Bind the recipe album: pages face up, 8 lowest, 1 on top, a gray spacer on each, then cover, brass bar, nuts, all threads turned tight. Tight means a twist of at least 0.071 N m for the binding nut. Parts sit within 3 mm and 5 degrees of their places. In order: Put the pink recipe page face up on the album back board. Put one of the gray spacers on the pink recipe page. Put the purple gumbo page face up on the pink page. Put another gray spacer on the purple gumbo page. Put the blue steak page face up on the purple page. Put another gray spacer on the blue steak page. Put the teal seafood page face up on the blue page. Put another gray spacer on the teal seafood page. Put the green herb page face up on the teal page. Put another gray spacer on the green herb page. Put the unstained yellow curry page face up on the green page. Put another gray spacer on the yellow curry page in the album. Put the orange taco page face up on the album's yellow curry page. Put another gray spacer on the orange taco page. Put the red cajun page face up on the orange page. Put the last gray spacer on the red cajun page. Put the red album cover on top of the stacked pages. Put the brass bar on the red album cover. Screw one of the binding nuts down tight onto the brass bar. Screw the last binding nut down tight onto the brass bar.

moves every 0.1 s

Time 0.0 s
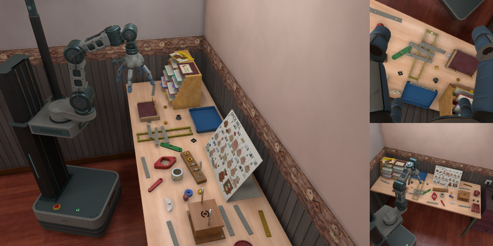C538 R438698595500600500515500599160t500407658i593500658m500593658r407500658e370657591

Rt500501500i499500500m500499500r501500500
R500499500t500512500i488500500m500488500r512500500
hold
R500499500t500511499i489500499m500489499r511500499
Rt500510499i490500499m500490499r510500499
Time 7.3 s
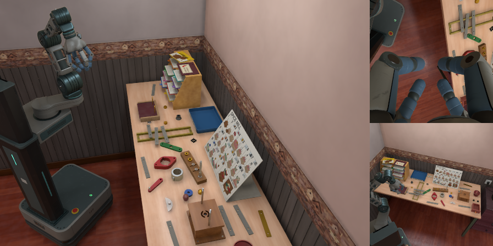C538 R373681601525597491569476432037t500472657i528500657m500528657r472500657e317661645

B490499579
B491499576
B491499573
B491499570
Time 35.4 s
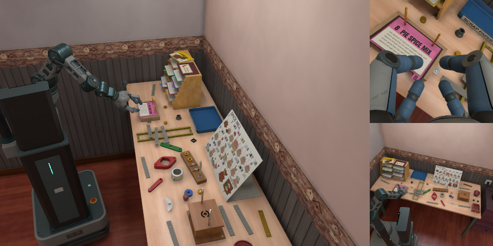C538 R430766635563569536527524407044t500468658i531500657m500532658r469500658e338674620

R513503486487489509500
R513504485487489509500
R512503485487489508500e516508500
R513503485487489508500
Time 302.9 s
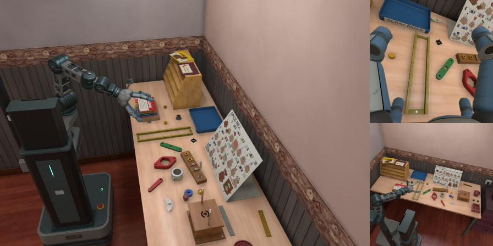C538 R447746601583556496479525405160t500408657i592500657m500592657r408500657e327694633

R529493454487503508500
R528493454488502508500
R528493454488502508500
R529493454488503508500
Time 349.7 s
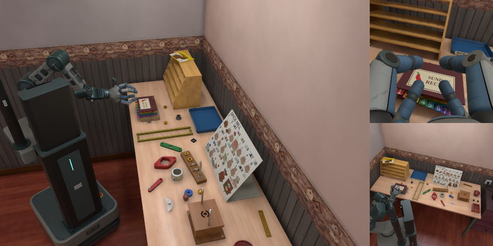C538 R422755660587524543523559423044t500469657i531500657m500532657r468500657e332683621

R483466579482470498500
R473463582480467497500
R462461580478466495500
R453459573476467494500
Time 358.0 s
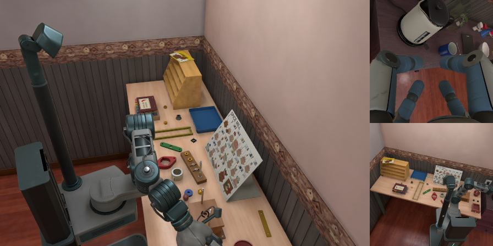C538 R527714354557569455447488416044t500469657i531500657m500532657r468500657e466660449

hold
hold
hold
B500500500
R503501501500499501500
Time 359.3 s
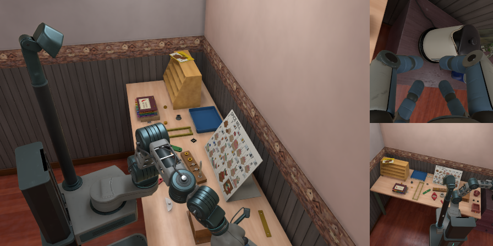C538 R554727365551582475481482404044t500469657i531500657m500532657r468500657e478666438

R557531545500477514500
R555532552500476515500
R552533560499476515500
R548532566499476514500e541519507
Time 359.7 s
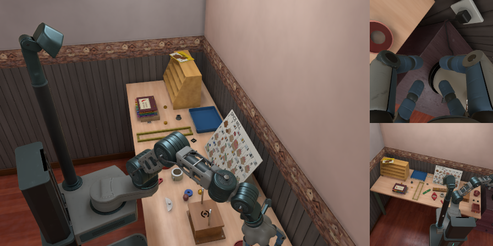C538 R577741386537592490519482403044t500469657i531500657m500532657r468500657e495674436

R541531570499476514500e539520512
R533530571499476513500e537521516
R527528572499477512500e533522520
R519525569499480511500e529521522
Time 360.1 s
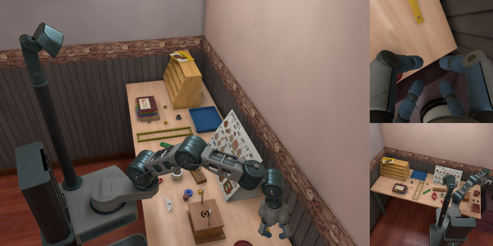C538 R592754416520598499554488417044t500469657i531500657m500532657r468500657e511683442

R512523562499482510500e523520523
R507520555499484508500e518518522
R503516547499487507500e514515519
R501511536499490506500
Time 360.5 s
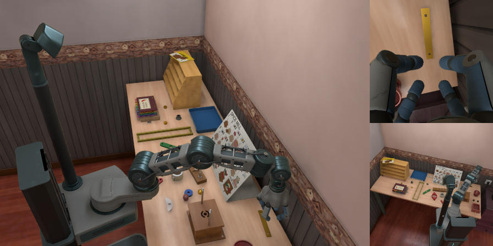C538 R595763440506600500573496432044t500469657i531500657m500532657r468500657e520691451

R500507524500493504500
R499504513
hold
R500500500
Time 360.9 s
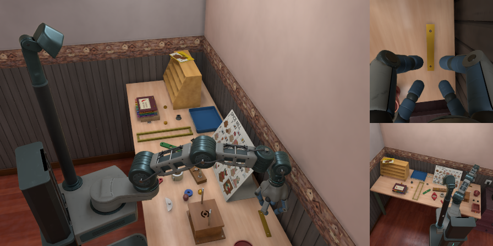C538 R595765447503600501577498437044t500469657i531500657m500532657r468500657e522693454

R501500499500500500500
hold
R500500500
R500505500
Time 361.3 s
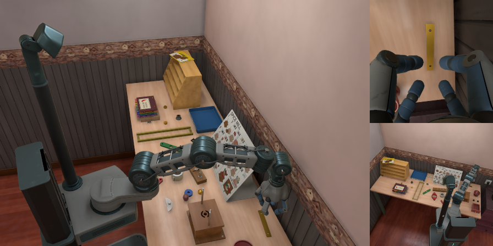C538 R595765447503600501577498437044t500469657i531500657m500532657r468500657e522693454

R500512500
R500522499500500501500
R500530498500499501500
R501535498500499501500
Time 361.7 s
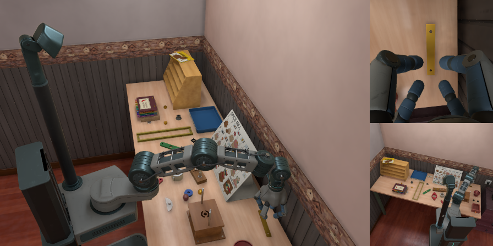C538 R595774446502600501578499437044t500469657i531500657m500532657r468500657e523696454

R501536498499499501500
R501532499
R501527499500500501500
R500521499
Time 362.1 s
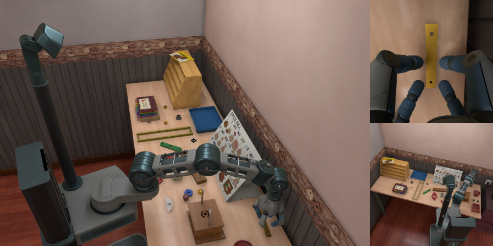C538 R596787446500600500578500438044t500469657i531500657m500532657r468500657e526703453

R500517500
R500511501
R500507500
R500504500
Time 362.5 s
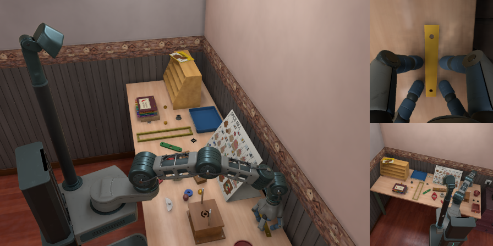C538 R596793446500600500578500438044t500469657i531500657m500532657r468500657e527706453

hold
Rt500505500i496500500m500496500r505500500
hold
Rm500496500
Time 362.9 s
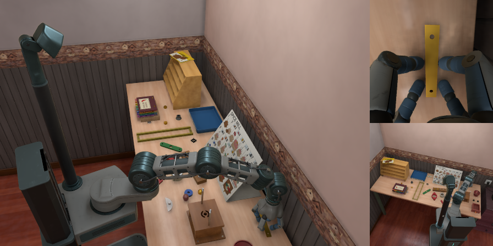C538 R595793446500600500578500438039t500472657i529500657m500529657r471500657e527706453

Rt500505500i496500500m500495500r505500500
Rt500505500i496500500r505500500
Rt500505500m500496500
Rt500505500i496500500m500495500r505500500
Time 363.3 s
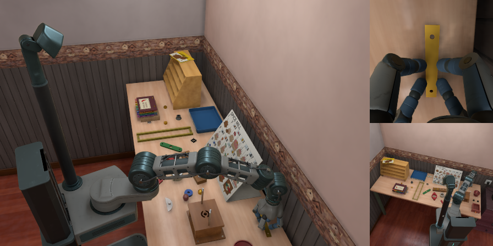C538 R595793446500600500578500437029t500477657i525500657m500525657r476500657e527706453

Rt500505500i496500500r505500500
Rt500505500m500495500
Rt500505500i496500500m500495500r505500500
Rt500505500i496500500m500495500r505500500
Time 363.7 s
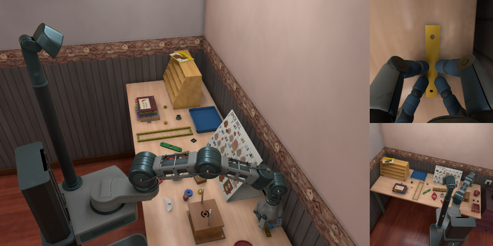C538 R595793446500600500578500438020t500482658i521500658m500521658r481500658e527706453

Rt500501500i498500500m500494500r505500500
Rt500505497i495500497m500494497r506500497
Rt500510494i486500493m500485492r514500492
Rt500516492i478500488m500477487r522500487
Rt500517491i477500487m500476486r524500486
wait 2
R501501499
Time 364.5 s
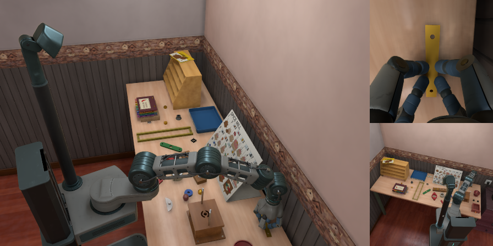C538 R596793446500600500578500438019t500482658i521500657m500520658r481500658e527706453

R501498499
R500493500
R499485500
R499478500
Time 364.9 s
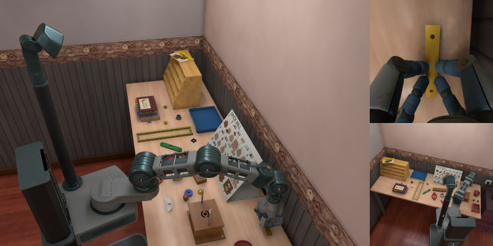C538 R595789446500600500578500437019t500482658i521500657m500520658r481500658e526704453

R500472500500500499500
R500466500
R499462501500500499500
R498459500
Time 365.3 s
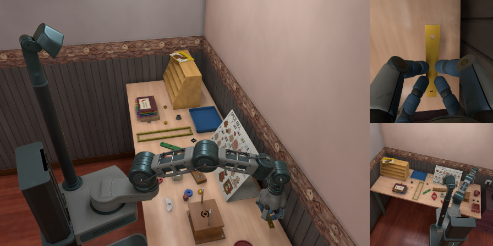C538 R596774446502600500578499437019t500482658i521500657m500520658r481500658e524698453

R496457500501500499500
R493456501501502499500
R489457502500504499500
R484460505500507500500
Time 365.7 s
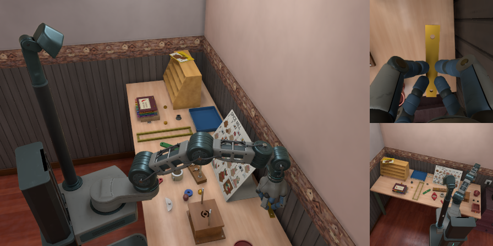C538 R592756446504600501576498434019t500482658i521500657m500520658r481500658e519688454

R478462508501510501500
R475465509501512501500
R472469512500514501500
R472473513500515500500
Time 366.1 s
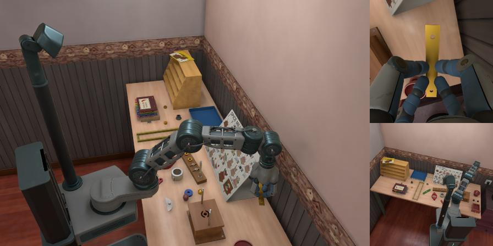C538 R581742451503600501562499422019t500482658i521500657m500520658r481500658e509677458

R476477512501514500500
R481482508501511501500
R487488506500507501500
R491492505500505501500
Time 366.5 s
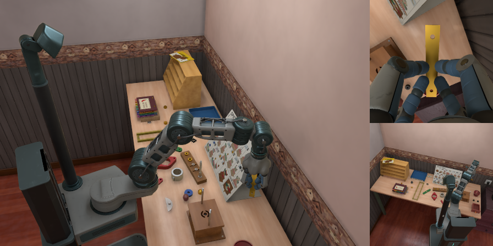C538 R574735455503600501550499413019t500482658i521500657m500520658r481500658e500670461

R495496502
hold
R500500500
hold
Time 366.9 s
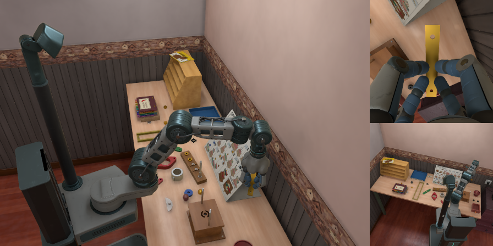C538 R573734455503600501549499413019t500482658i521500657m500520658r481500658e499669461

hold
hold
R501500500
hold
R501499500
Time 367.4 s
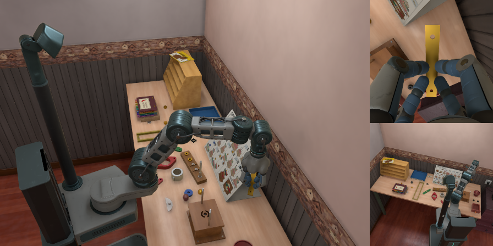C538 R573734455503600501549500413019t500482658i521500657m500520658r481500658e500670461

hold
hold
hold
B496500503
B487500511
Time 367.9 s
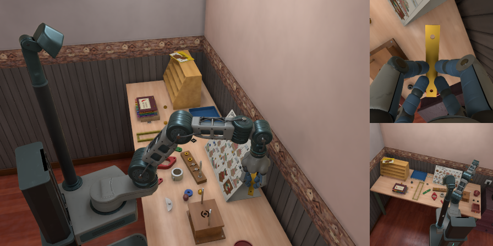C538 R573734455503600501549500413019t500482658i521500657m500520658r481500658e499670461

B476500521
R498498500 B465499530
B455498538
R499499501 B447498544
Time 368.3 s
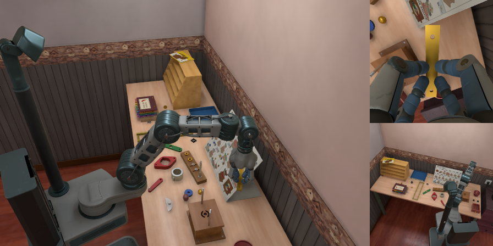C538 R559734462502600501557500418019t500482658i521500657m500520658r481500658e485670462

B441498547
B438497550
B436497553
B437497551
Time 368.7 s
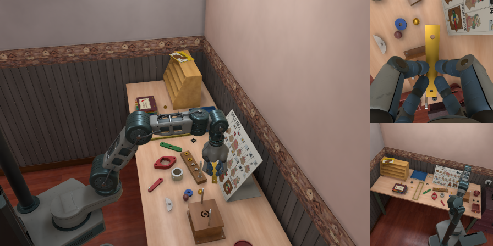C538 R532734471502600501569499427019t500482658i521500657m500520658r481500658e459670459

B440497548
B445498544
B452498538
B461499532
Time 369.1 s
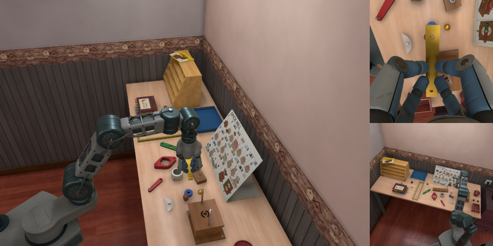C538 R506734474502600502578499437019t500482658i521500657m500520658r481500658e436670453

B471499524
R501501500 B483499513
R501501499 B494500505
B505500504
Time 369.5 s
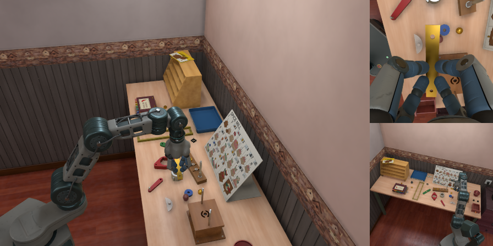C538 R498734475502600502581499441019t500482658i521500657m500520658r481500658e428670450

B514500511
B522500520
R500500502 B530501528
R500500502 B538501534
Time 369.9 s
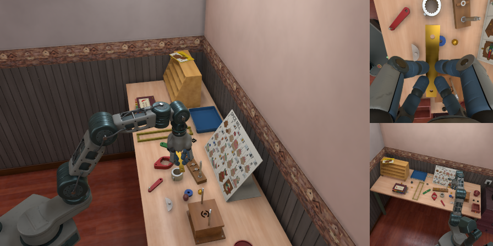C538 R499734489502600502584500445019t500482658i521500657m500520658r481500658e431670460

B545501538
B551502542
B556502547
B561503550
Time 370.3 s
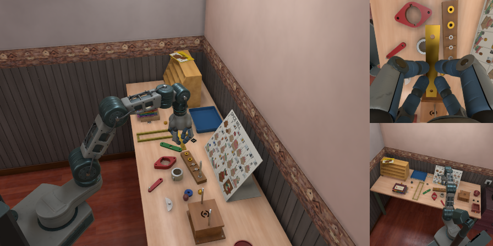C538 R499734525502600502590500456019t500482658i521500657m500520658r481500658e435670488

B564503553
R499500501 B567504555
B568504555
R499499501 B569504555
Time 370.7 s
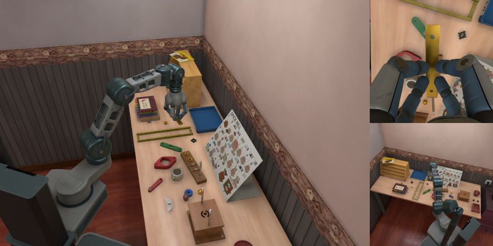C538 R491734573501600503596500472019t500482658i521500657m500520658r481500658e434670526

B568504553
B566504552
B562503549
B558503545
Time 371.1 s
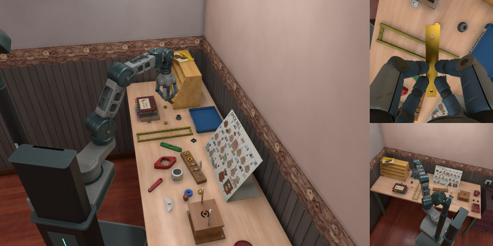C538 R476734619501600503599499488019t500482658i521500657m500520658r481500658e428670563

B554503542
B548502538
R500499499 B541502531
B533501525
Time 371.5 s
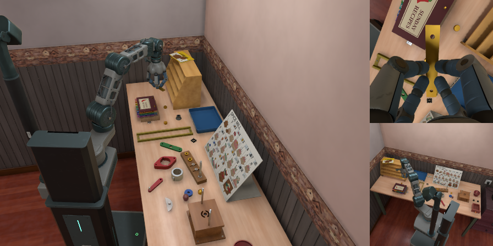C538 R460734650501600503600499501019t500482658i521500657m500520658r481500658e419670589

B525501519
R501500499 B517501513
B509501507
R501499499
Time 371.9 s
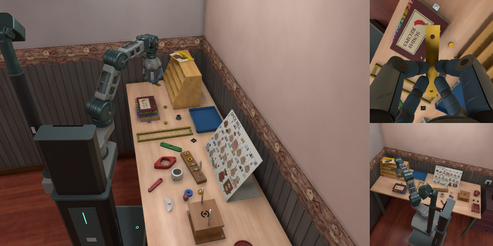C538 R454734662500600503600499505019t500482658i521500657m500520658r481500658e416670598

hold
hold
hold
R498504500500502500500 B500500500
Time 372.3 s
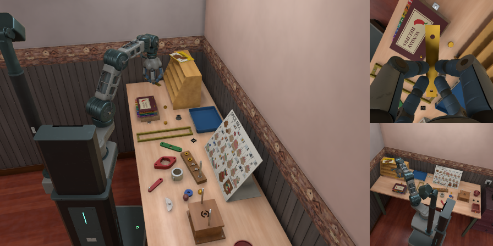C538 R455734661500600503600499505019t500482658i521500657m500520658r481500658e416670598

R497508499500505500500
R494513499500507500500
R492518499499510500500
R490524499499513500500
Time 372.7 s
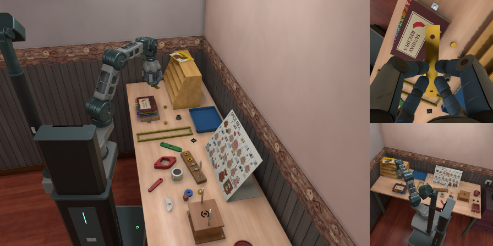C538 R453740661500600502600500494019t500482658i521500657m500520658r481500658e414670598

R488529499499515500500
R486532499500517500500
R486532499500518500500
R487532499499517501500
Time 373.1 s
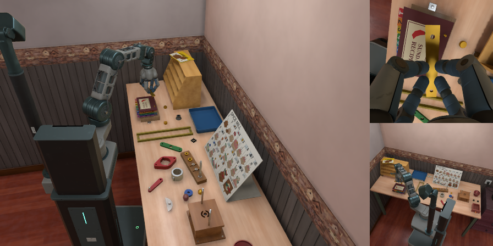C538 R447753661501600501596500470019t500482658i521500657m500520658r481500658e410670600

R487530499499516501500
R489526499500514500500
R491521498500511500500
R493515499500508500500
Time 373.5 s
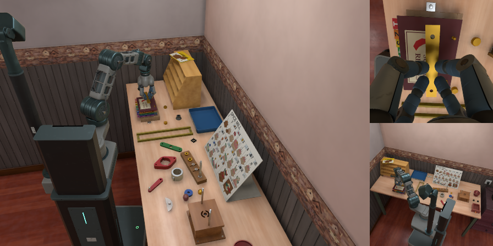C538 R442764660500600500587500451019t500482658i521500657m500520658r481500658e408672602

R496510500500506500500
R498504500
hold
hold
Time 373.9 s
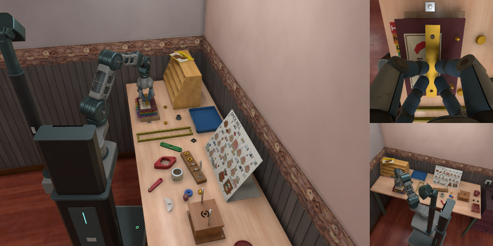C538 R441767660500600500585500447019t500482658i521500657m500520658r481500658e408673603

R504501500
R509501501500499500500
R516502501
R520502502500499500500
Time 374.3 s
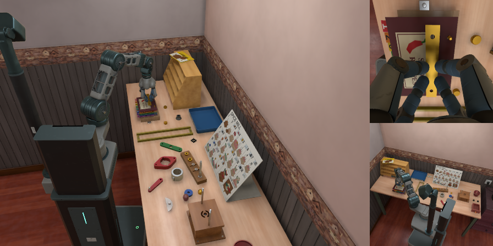C538 R446768661500600500585500447019t500482658i521500657m500520658r481500658e410674604

R520504501
R517504502500499500500
R511504501
R506505501
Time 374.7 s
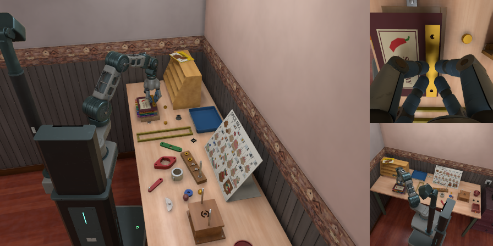C538 R452770661500600500586500448019t500482658i521500657m500520658r481500658e415676605

R503505500
R501505500
R500504500
R500503500
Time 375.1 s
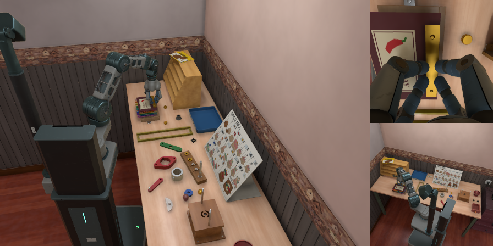C538 R452772661500600500586500448019t500482658i521500657m500520658r481500658e416677606

hold
hold
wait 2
R499500500
hold
